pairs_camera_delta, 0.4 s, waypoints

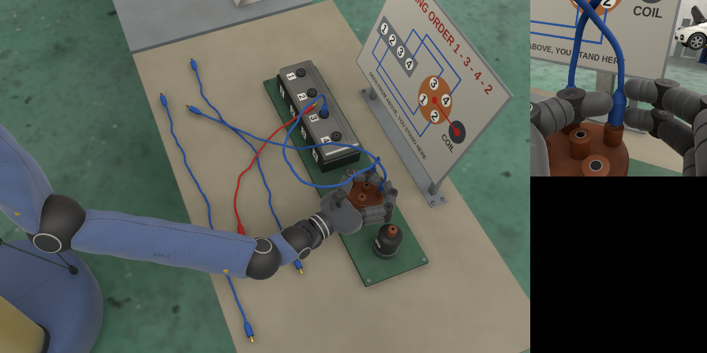R 282 16 1287, 82 -50 28, 57 66 -48, 9, tips 0 -17 158, 15 14 160, -15 15 160. Base. Camera 1251, -1 -52 -85

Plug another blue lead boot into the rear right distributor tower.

position x=+1 y=+0 z=-2 rotation rx=+1.5 ry=-1.0 rz=+0.6 grip=+5 thumb thumb_x=+0 thumb_y=-2 thumb_z=+1 index index_x=+0 index_y=+4 index_z=+0 middle middle_x=+0 middle_y=+2 middle_z=+0 | base forward=+0 left=+0 turn_left=+0.0
